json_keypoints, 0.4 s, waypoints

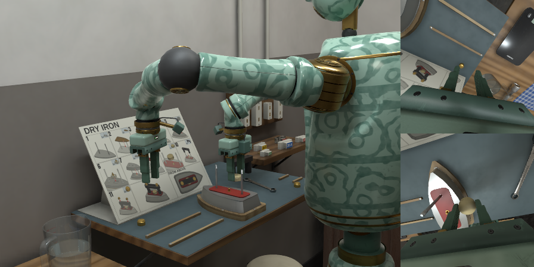R 388 -13 87, -1 0 -100, -18 -98 0, 37. L 496 282 152, 0 0 -100, -7 100 0, 36. Base. Camera -249 1285 525, 49 -84 -21, -87 -50 -3
{"right": {"points": [389.3, -13.9, 206.5, 393.4, 14.5, 86.6, 382.8, -41.4, 86.5]}, "left": {"points": [496.7, 282.6, 271.9, 494.2, 310.1, 151.9, 498.1, 254.7, 151.9]}, "base": [0.0, 0.0, 0.000]}

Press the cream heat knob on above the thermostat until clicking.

{"right": {"points": [386.2, 20.8, 211.4, 389.6, 45.0, 91.6, 381.0, -1.1, 91.2]}, "left": {"points": [496.6, 282.6, 271.9, 494.1, 310.0, 151.9, 498.0, 254.6, 152.0]}, "base": [-0.1, 0.1, 0.000]}
